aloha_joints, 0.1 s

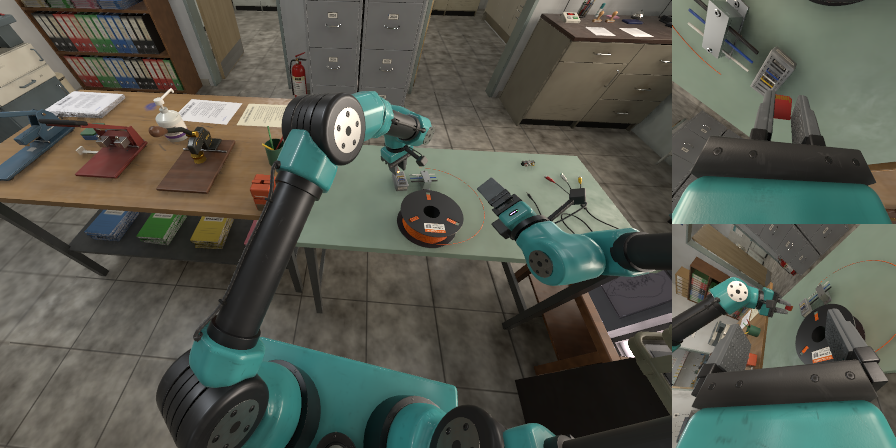R joints 22 15 134 129 52 46, 523 -264 262, 92 36 -15, 18 -74 -64, 94. L joints -23 60 70 -16 46 75, 765 -41 109, 16 -20 -97, -66 71 -25, 23. Camera 42 16 693, 59 13 -80, 22 -98 0
[-0.400, 1.051, 1.221, -0.278, 0.800, 1.304, 0.25, 0.387, 0.255, 2.340, 2.254, 0.906, 0.802, 1.00]

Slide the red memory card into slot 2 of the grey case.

[-0.433, 1.065, 1.257, -0.444, 0.772, 1.350, 0.23, 0.387, 0.255, 2.340, 2.254, 0.906, 0.802, 1.00]
